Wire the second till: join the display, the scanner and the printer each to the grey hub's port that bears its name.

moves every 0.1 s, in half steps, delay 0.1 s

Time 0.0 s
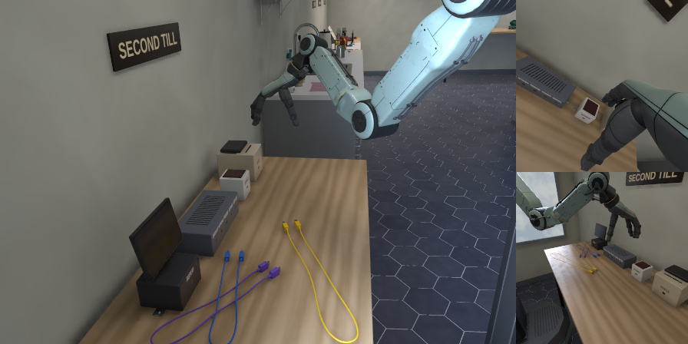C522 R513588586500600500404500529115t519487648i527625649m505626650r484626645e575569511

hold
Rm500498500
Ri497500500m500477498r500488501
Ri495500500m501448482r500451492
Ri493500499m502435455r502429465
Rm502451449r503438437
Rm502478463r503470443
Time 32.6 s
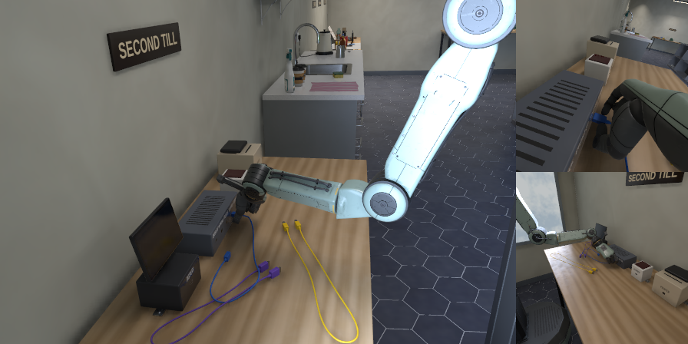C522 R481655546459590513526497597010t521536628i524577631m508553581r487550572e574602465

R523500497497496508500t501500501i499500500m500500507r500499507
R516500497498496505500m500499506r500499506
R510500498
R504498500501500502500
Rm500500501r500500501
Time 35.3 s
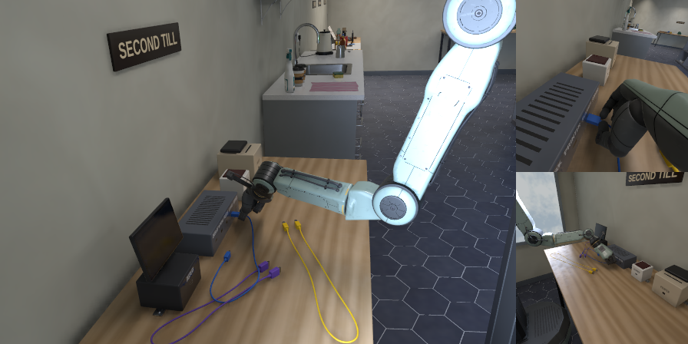C522 R482653546455588512524500597000t518544629i524567632m508552581r487549572e577603464

R489500500
R495500498m500501497r500501497
R497502499
R499502498r500501498
Rt507522487i505478484m500500502r500500501
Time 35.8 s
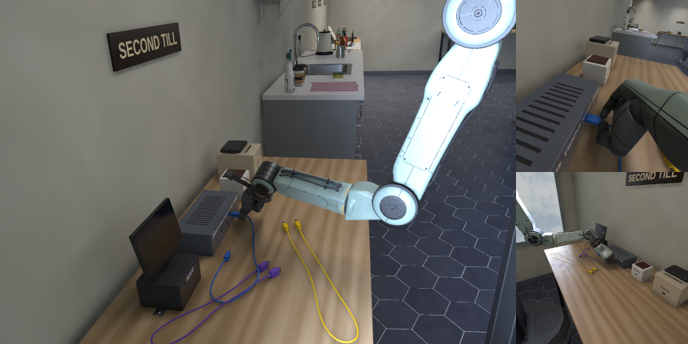C522 R482653546454588512524500597000t518544629i524567632m508553577r487551569e578603464

Rt505509494i502492493m500500507r500499506
Rt503498499i500504498m500499511r500497509
Rt503495499i499506498m500499510r500497508
Ri499507499r500499506
Rt503495501i499505500
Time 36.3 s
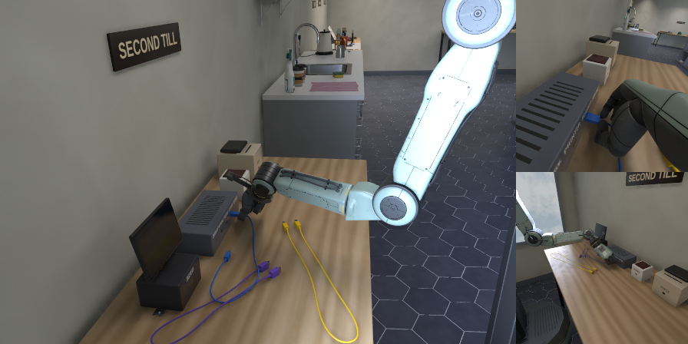C522 R482654546455588512524500597000t520542628i524571630m508552588r487548577e578603464

Rt503496501i500501500
R496496502
R500478500t503497502
R505456496t504498502
R523452488498502501500t502500501
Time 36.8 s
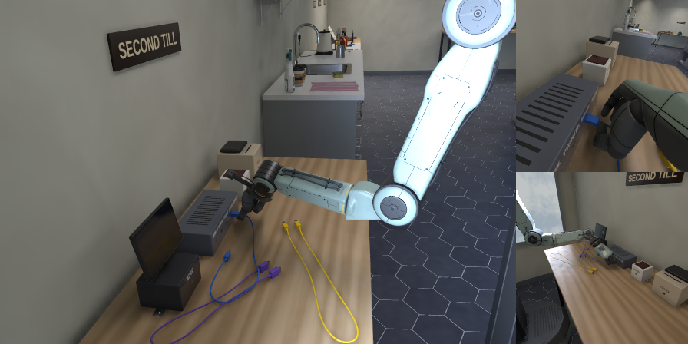C522 R483650546454588512524499597007t523537629i524574630m508552589r487548579e579603463

R542460475497506499500t499500500i500502500
R527480447494522501500t498501499
R499500418492540501500t498500499
R480510400489550500500t499498499i499502500
R473510392487554501500t500499500
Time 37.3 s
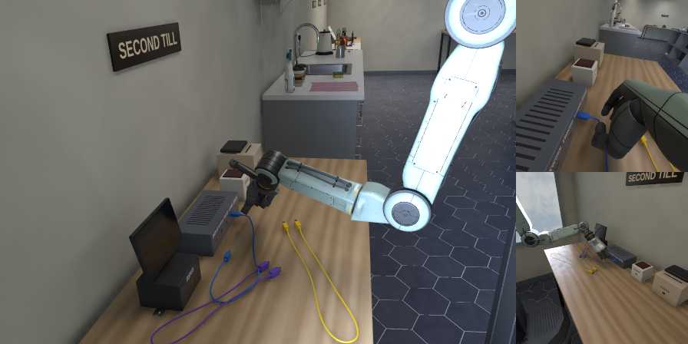C522 R487644532456588517544505590007t522538629i524575630m508552589r487548579e579604458

R470508391488556503500t500497500i499503500
R472506390489554505500i500501500
R473510392489552505500t500497500i500502500
R473518398490552507500
R476522415490544507500
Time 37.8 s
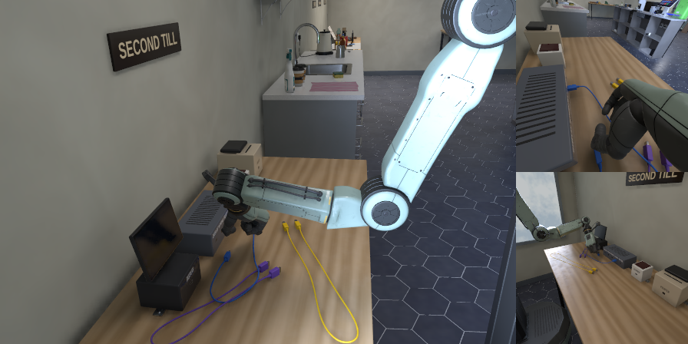C522 R480646502464588530582515555012t522534628i523578630m508552589r487548579e561598453

R481522432491534504500
R489518455494522502500
R493510475496512502500
R497504488496506502500
R498502496
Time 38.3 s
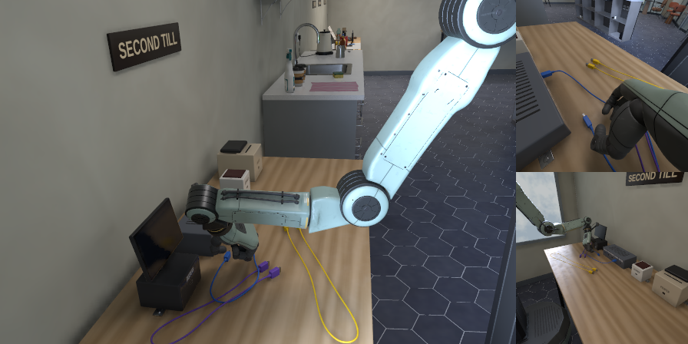C522 R477651489468588534592520533013t522533628i523579630m508552589r487548579e553594451

hold
R500500500
hold
hold
R495504513500502500500
R489508529500504500500
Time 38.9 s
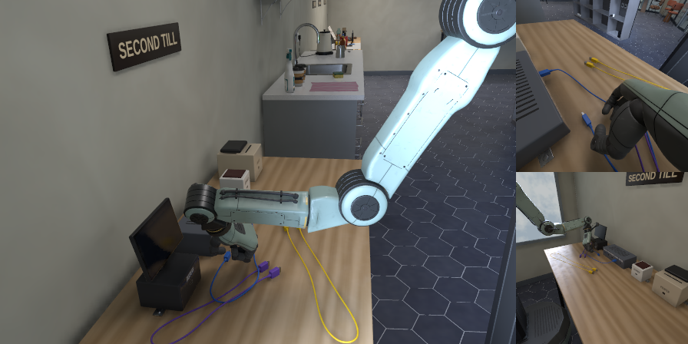C522 R476651489468589534592521532013t522533628i523579630m508552589r487548579e552594452

R484518539500504500500
R483528542500504500500
R490530526
R497526508
R502522499
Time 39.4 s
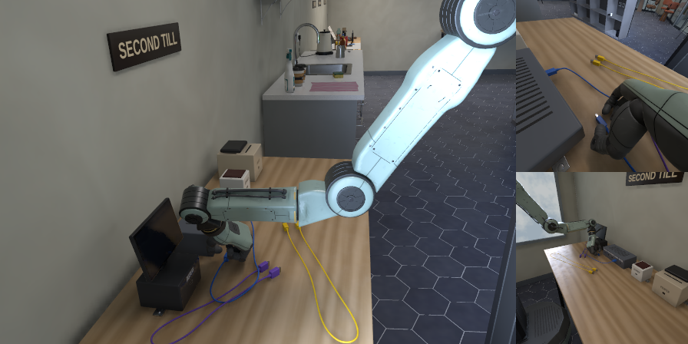C522 R473658498470589534593521529013t522533628i523579630m508552589r487548579e547590455

R502516499t500501500i500498500
R500508500t500505500i500495500
R500502500
Ri501495500
Ri501495500
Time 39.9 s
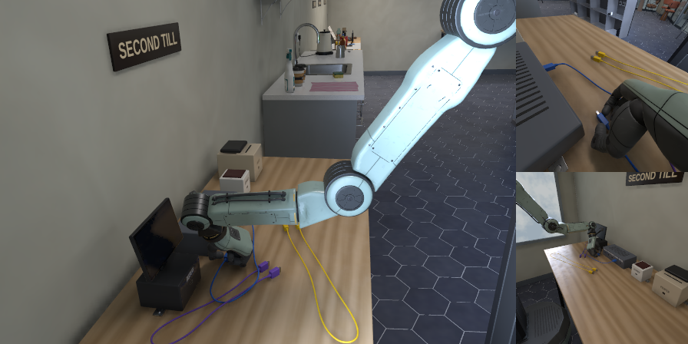C522 R473661498469589535593521529007t522537629i524575631m508552589r487548579e547590455

Rt500501500i501495500
Rt500502500i501495500
Rt500498500i499500500
Rt501508496i501492495m500500499r500500499
Rt502518490i503483489m500500496r500500496
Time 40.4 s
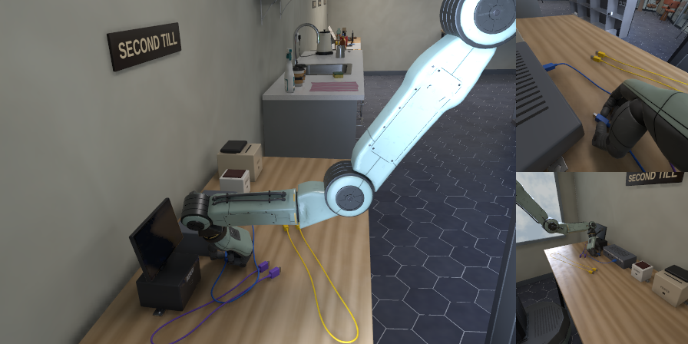C522 R473661498469589535593521529004t522538629i524570631m508552589r487548579e547590455

R500496500t503527485i505476484
R506480504500498500500m500500496r500500496
R516464513500496500500i504476484m500500496r500500497
R541470530500492500500t505524486m500500496r500500497
R563482549500486500500m500500496r500501497
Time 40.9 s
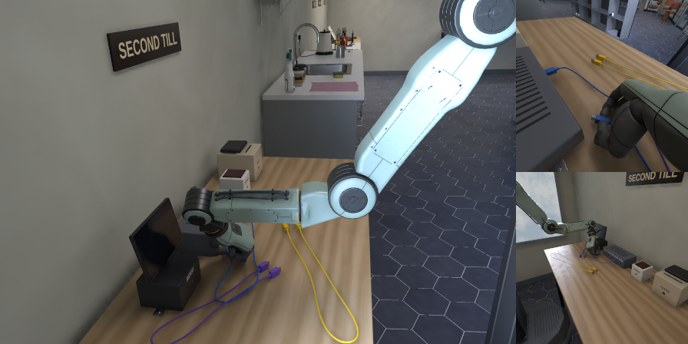C522 R476655499468589534592521532000t520542627i525568631m508552583r487548574e553594456

R573490562500484500500i505475482m500500496r500501497
R571492567502484499500
R564496572502486499500t506525485m500501497r500501497
R559498577503488501500
R557498580503490501500
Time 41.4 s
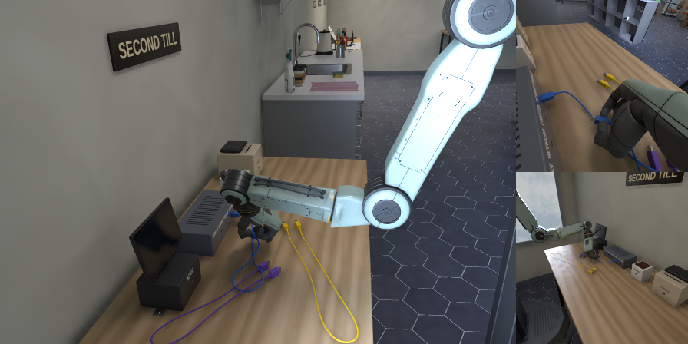C522 R494653518464589528587521545000t520542628i525567631m508553578r487550570e573602458

R555498581502490499500m500501498r500501498
R553500582502488499500
R549502583502486499500
R547504584502486499500
R546506585503484501500
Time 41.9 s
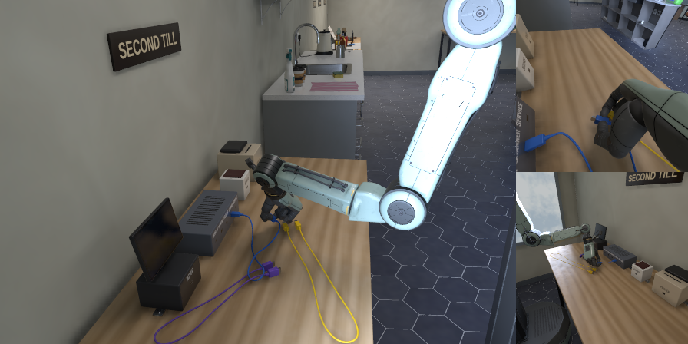C522 R509653540461589523581521556000t520542628i525567631m508554576r487551567e582604462

R539508585502482499500
R529510586500480500500
R503512582501480502500
R480514574503480501500t507525485r500501500
R469516559502482499500
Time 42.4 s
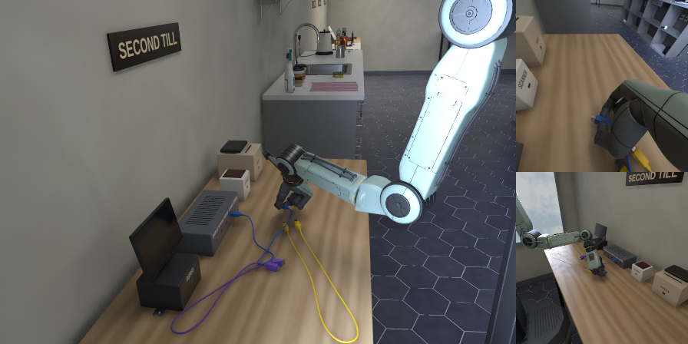C522 R515656563456589515568522570000t520542628i525567631m508554575r487551567e581602470

R467518545502486499500
R478518525
R492514508t506519489i504481486
R498508501t502507497i501493496
Rt500499500i501500500
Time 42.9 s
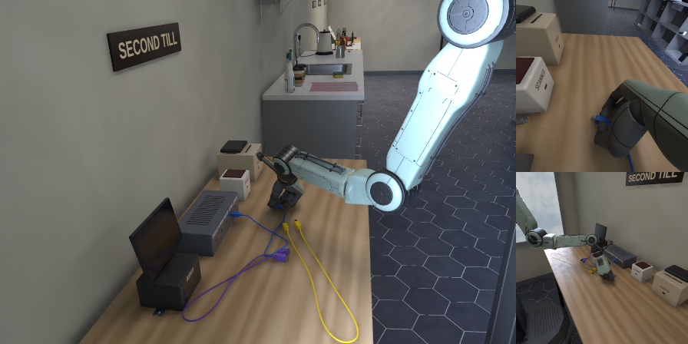C522 R510660571456589513562521575000t521542628i525567631m508554575r487552567e578600475

Ri501501500
Rt500499500i500501500
Rt500499500i499501500
Rt500497500i499503500
Rt501493500i499509499m500499504r500498503
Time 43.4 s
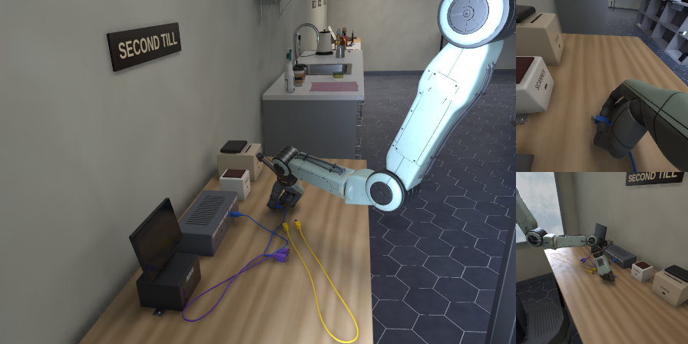C522 R510660571456589513563521575003t521540628i525569632m508554575r487552567e577600475

Rt501490501i498511499m500499507r500497507
Rt501495500i499507499r500497509
Rt501499500m500500507r500498508
Rt501503500m500500507r500500505
R500496500t501501500i500499500m499500507r500500504
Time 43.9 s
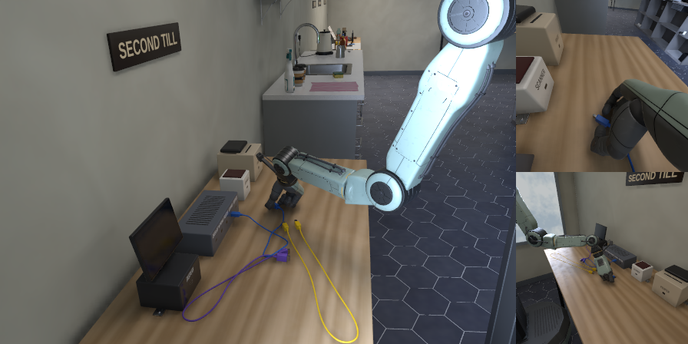C522 R510660571456589513563521575014t522533628i523579630m508553584r487548577e577600475

R501478497500502500500
R501462493502508499500t501505498i501495498m499500500r500500499
R504468483508524494500t500502500i500497500m500500501r500500501
R506480473513538490500t499504500i500496500r500500501
R506488469514546487500t499502501i500497501r500500501
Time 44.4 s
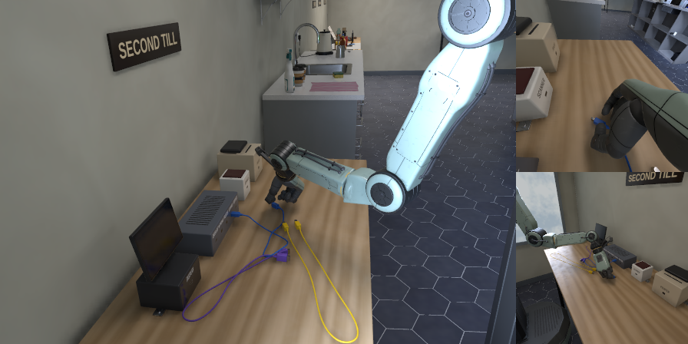C522 R511654569460589522572516567009t523536628i524576630m507552589r487548579e576600473

R507490471514548487500i501496501
R505492476512542488500t500502500i500495500
R503494481509534490500t500503500i500495500
R502494488506522493500i500497500
R501498493502512495500t500503500
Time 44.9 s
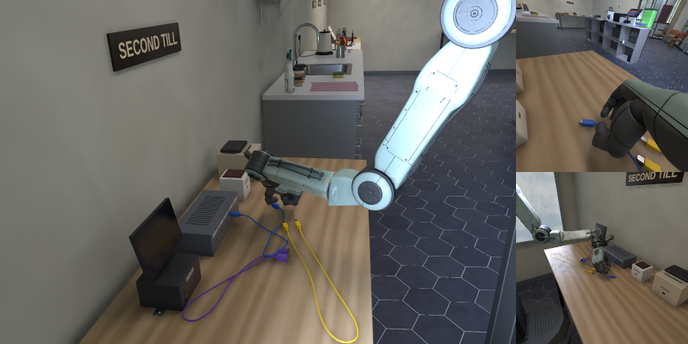C522 R513651563482588544593501536003t522540628i524570631m508552590r487548580e566597474

R500500496t500504500
Rt501503499i501496498m500500498r500500499
Rt501506497i501492496m500499496r500500496
Rt500501500i499500500m501500500r500500501
Ri499503501m500500502r500500501
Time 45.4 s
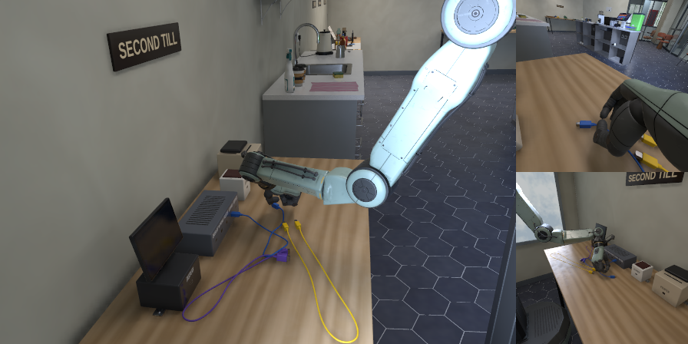C522 R514651562485588544594500533000t523545627i525564629m508552587r487548578e565596474

hold
hold
R502502504498496505500
R501502508494490511500
R501502513491484515500
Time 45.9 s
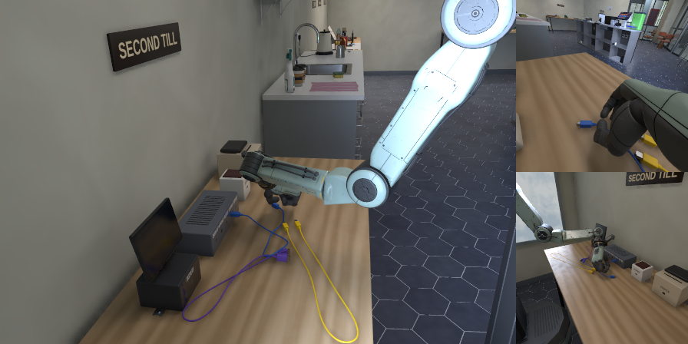C522 R514651563481588543593503535000t522544628i524569630m508552590r487548580e567597474

R501502517489480516500
R499504518490480517500
R499506518491480519500
R500508520491480519500
R501512522490480517500
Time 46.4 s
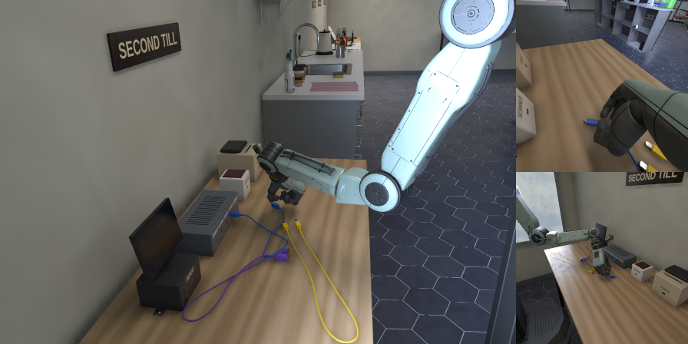C522 R512653567460587529583522551000t522544628i524569630m508552590r487548580e575600474

R499516522490480517500
R497518523492482517500
R499518513496490511500
R500516504
R499514498
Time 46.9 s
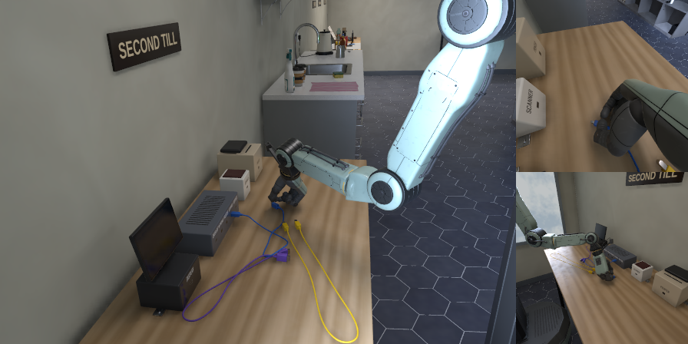C522 R511657572446582516572536560000t522544628i524569630m508552590r487548580e579600476

R499510498
R498508496502500495500
R495506493507500491500
R490504491513500484500
R489504490515500480500t499498502
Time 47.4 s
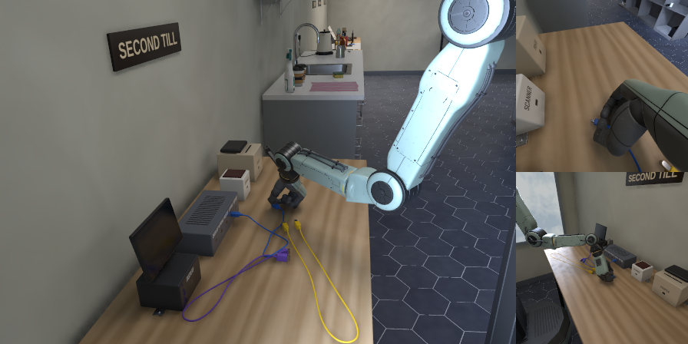C522 R511658571449584519573530561000t523546627i524569630m508552590r487548580e577600475

R489502490514500483500t498497503
R492502491511500486500
R492506491504500494500
R490510491496500502500t498498502
R491508493492502508500
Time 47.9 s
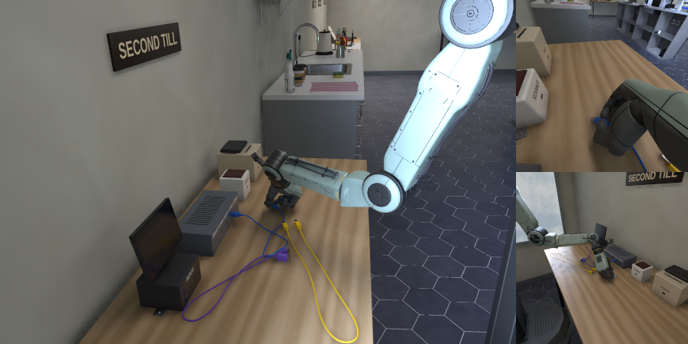C522 R508658569459587527575516564000t522542630i525568630m508552590r487548580e575600473

R493506494490500513500i500501501
R495506493490500511500t500501499
R495508493492500508500t501500499i499504503
R497510499i499505503
R500510500t501499499
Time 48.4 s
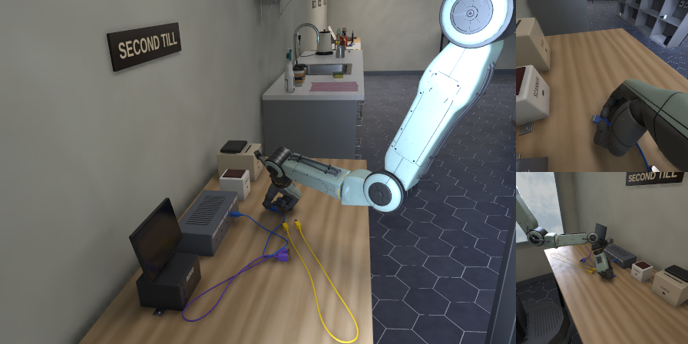C522 R507659568451585521574527562000t522543630i525568629m508552590r487548580e576600474

R503512503498500501500t500497499i498509503
R504512505i498510504
R503512501498500501500i497511504
R499510498496500502500i498510505
R498506494498500501500t500499501i499500500
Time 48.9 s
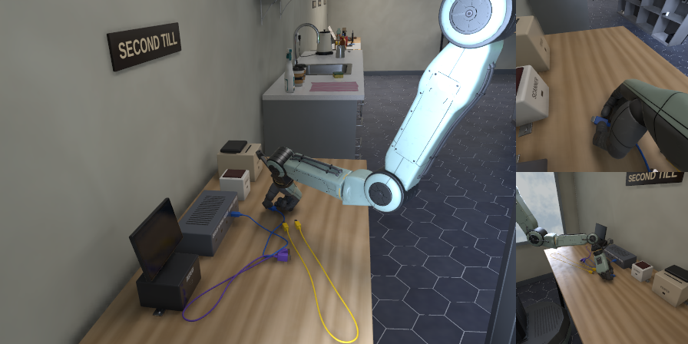C522 R507660568450585520573528562006t523540628i523577632m508552590r487548580e576600474

R495506493501500497500i501497499
R492506492i501496498
R492506492t499500501i501496499
R491504493503500497500i500497499
R490506491506500493500
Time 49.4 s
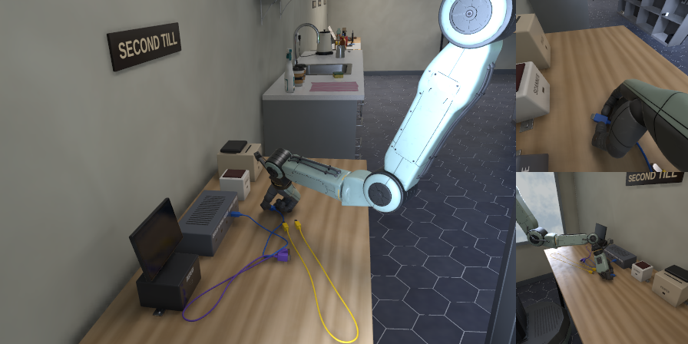C522 R506660567452585521574527562006t522539629i524574631m508552590r487548580e575600474

R493508494511502486500
R497510497517500479500t500500499
R499510498520500476500
R499510498519500479500
R500508500511500486500t500501500
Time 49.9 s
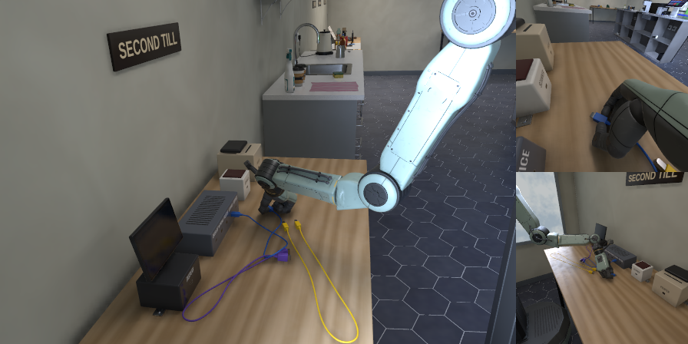C522 R505662566466588533576505564005t522538629i524573630m508552590r487548580e570599473

hold
hold
Rt500504499i501496499m500500499
Rt501514494i502487493m500500497r500500497
Rt503524488i505479487m500499496r500500496
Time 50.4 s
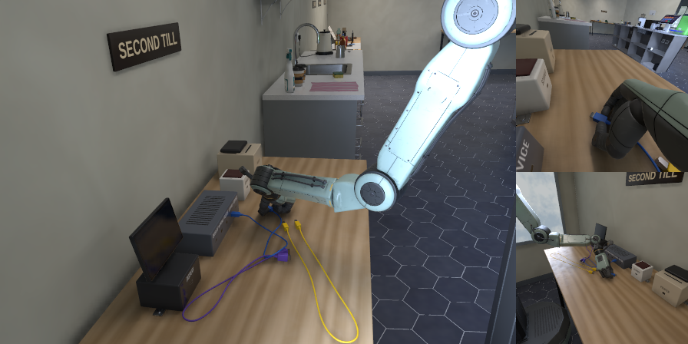C522 R505662567469588536576500565004t523539628i524572630m508552589r487548580e570598473

Rt503526486i505477485m500500496
Ri505476485m500500496r500500497
Rm500500496r500500497
Rm500500496r500500497
Rt503526485m500500496r500501497
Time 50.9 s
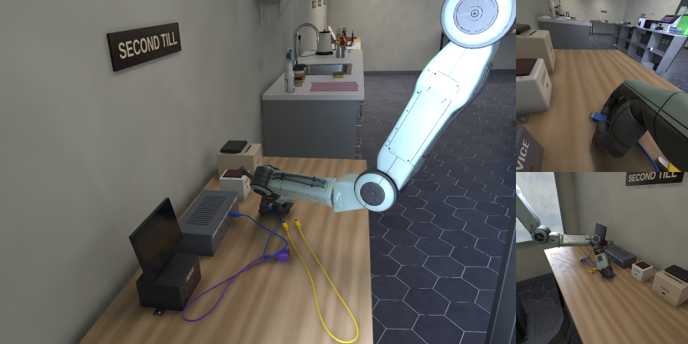C522 R505662567469588536576500565002t523540628i525571630m508552583r487548574e570598473

Rm500500496r500501497
hold
R501500502m500501497r500501497
R501492502
R501480502
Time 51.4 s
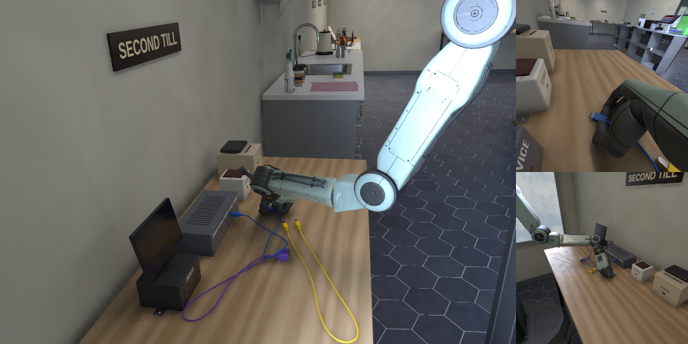C522 R505662567470588536576500565002t522541628i525572631m508553578r487550570e570599473

R500470500t503522488i504478486m500501498r500501498
R501466497t503518491i503482489m500501497r500501497
R499466498t502514493i502485491
R500474500t503511495i502488493m500501498r500502498
R499482503r500501500
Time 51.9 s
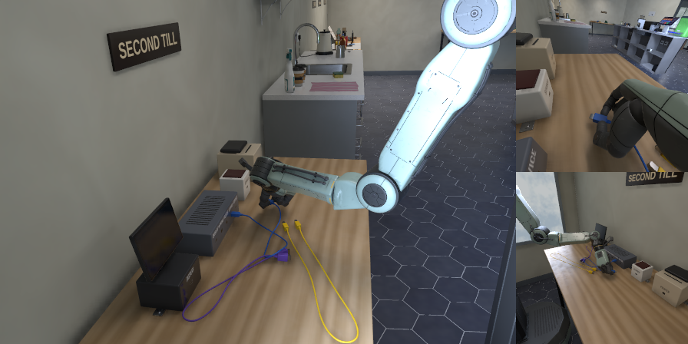C522 R506653566470588536576500565003t522541628i524572631m508554574r487551566e571599472

Rm500500501
R500498500r500500501
hold
hold
R499486518500490500500t502511495
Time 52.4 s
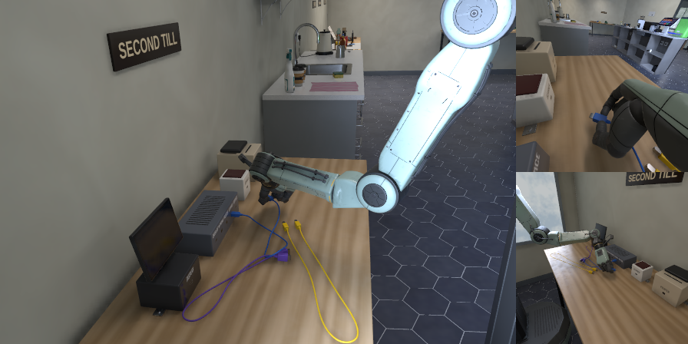C522 R506652567470588536576500564003t523541628i525572631m508554575r486552566e571599472

R497474538502476499500t501510495i501489494
R496474556501464497500i501490494
R497484569501456497500i502489494r500499501
R496492576502452499500t502512494i503487493
R494502577504452498500t502514493i503485491
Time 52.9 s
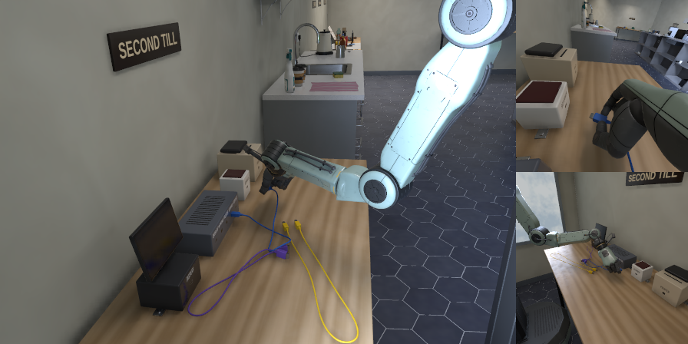C522 R504647582461589524550498587003t522541628i525572631m508554575r487552567e574598478

R496514565504460498500t503516492i503484490
R497524549504470500500t503518491i503482489
R498520531503480501500t503520489i504480487
R501512517503488501500t503520490
Rt503521489i503479487
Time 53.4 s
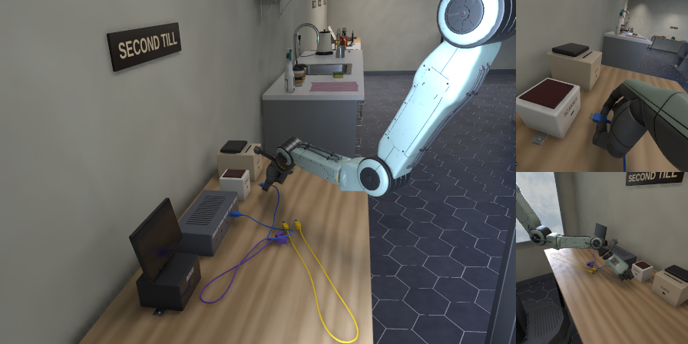C522 R503651594457589515525496597003t522541628i524572631m508554575r487551567e575596486

R503502501500500500500t503518492i504482490r500501499
Rt502513494i502486493m500500499r500501498
Rt502509496i502490495
Rt502510496r499500500
Rm500500501r500500501
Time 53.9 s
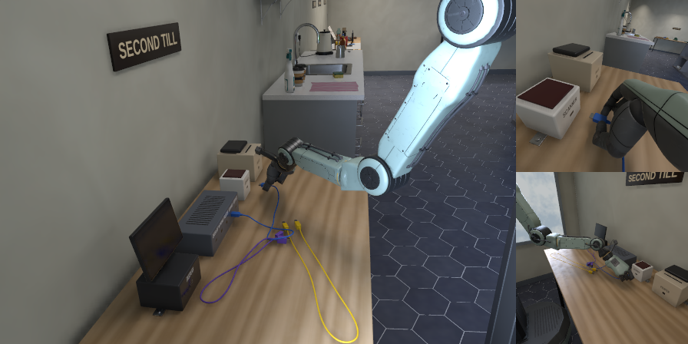C522 R503652594457589515525496597003t523541628i524571631m508554574r486552566e575596486

R499500498
R489502500
R477506503501498497500
R466508508505498496500
R460510509505498496500
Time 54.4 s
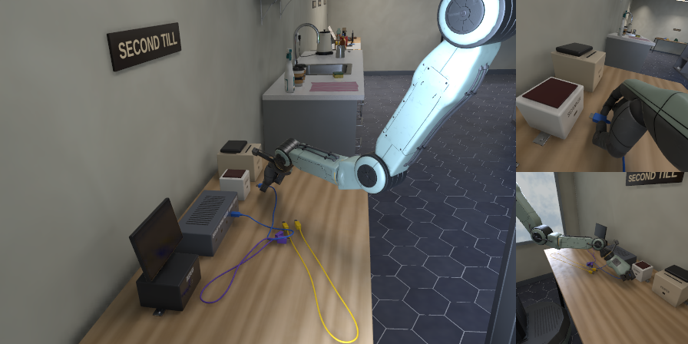C522 R499653595458589516524494597003t523541628i525572631m508554575r486552567e571594488

R467508505
R477502503i501489494
R486500502i501490494
R488498503
R493500503
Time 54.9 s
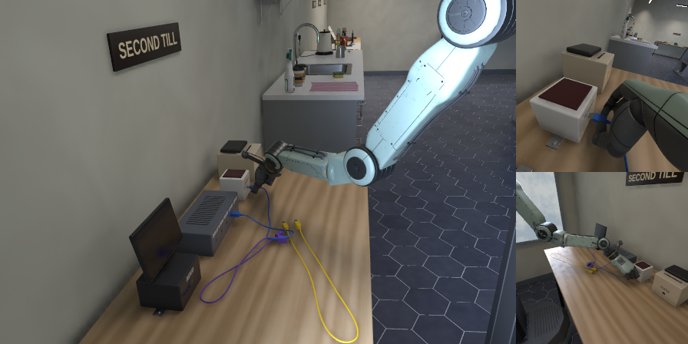C522 R492654596459590517523493597003t523540628i524571631m508554575r486552567e566590491

R496502502500502500500
R495502504498502501500t502512494i502487493r500499501
R495502504496504502500t502515493i503485492
R494500502494506502500t503517492i504483491
R492498501492506501500t504519491i504482489
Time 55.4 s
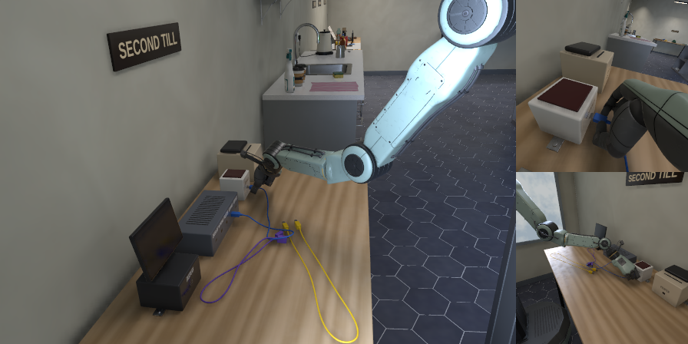C522 R492655597459590516527496596003t522541628i527572631m508554575r486551568e565589493

R489498500492506501500t504520490i502479487
R487498499492508501500t506520490
hold
R494498501498502501500
hold
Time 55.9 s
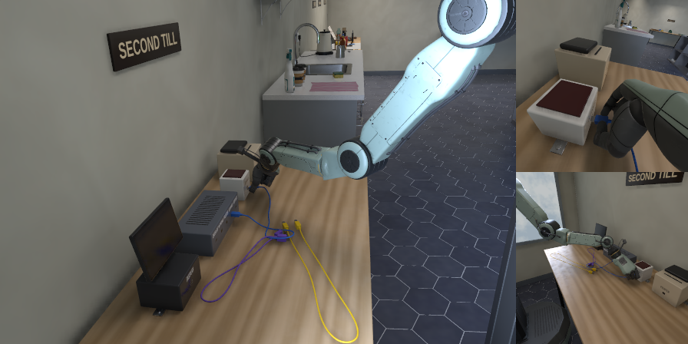C522 R491654596458590513532501595003t521541628i524572631m508554575r486551568e563588494

hold
R500500500
R504498498502498499500
R506498499510490498500
R505496502515484495500t504517491i504483489r500501499
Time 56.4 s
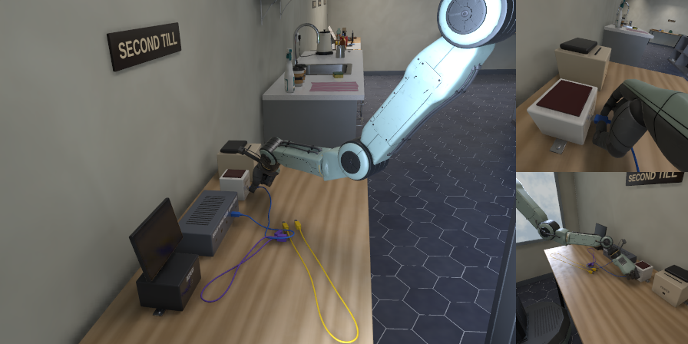C522 R492654596458590514529498596003t523541629i524571631m508554575r486551568e565589493

R503496501512488497500t503513494i503486492m500500499r500501498
Rt502509496i502490494
R496500502r499500500
R493500503r500500501
R493500503m500500501
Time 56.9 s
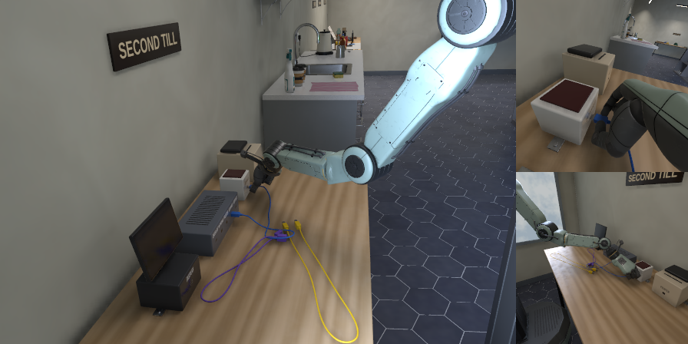C522 R492654597459590517524493597003t524540629i524571631m508554574r486552566e566590492

R492502501498502501500t502512495i503488494
R492504501496504502500t502514493i503486492
R493504503496504502500t503516492i503484491r500499500
R492502501494506501500t503518491i502482489
R491500500492508501500t504520490i503480488
